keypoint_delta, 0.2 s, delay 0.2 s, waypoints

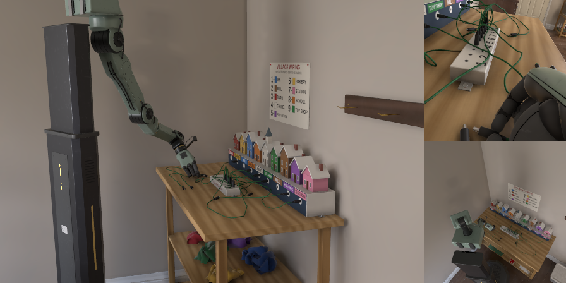R -79 608 2446, 46 89 4, 10 0 -100, 0, tips 23 41 128, 25 65 131, 8 54 76, -14 52 68. Base. Camera 613, 0 17 99, 100 2 0

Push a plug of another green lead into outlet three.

R533455496470514467478506469t502513494i503485490m500500499r500500500 B500500500
